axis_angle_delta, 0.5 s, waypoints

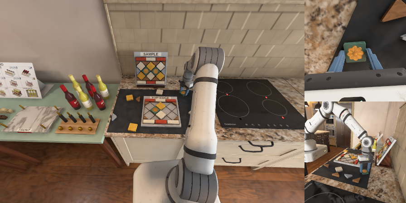R 675 -163 935, 0 0 -100, -89 -45 0, 49. Base. Camera 2 144 1603, 66 -5 -75, -8 -100 0

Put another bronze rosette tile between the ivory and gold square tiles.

position: -1.0 1.0 3.3; rotation: 0.04 0.09 0.99 0.5; gripper: 3.9
